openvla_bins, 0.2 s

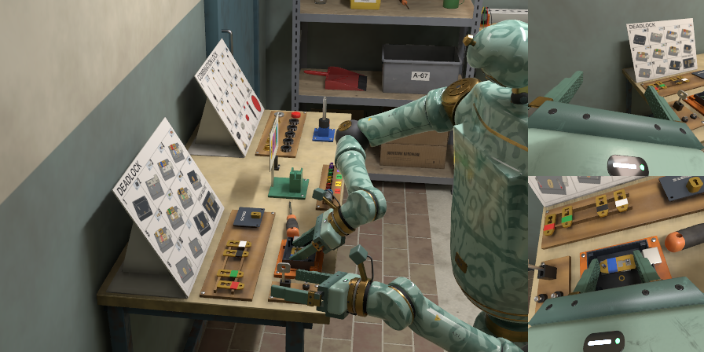R 80 180 1768, -75 54 39, 15 -44 89, 60. L 49 201 1375, -91 -11 40, 41 -12 90, 110. Base. Camera 966, -1 -90 -44

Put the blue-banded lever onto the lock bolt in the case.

128 128 128 128 128 128 173 128 128 128 128 128 128 255 128 128 128
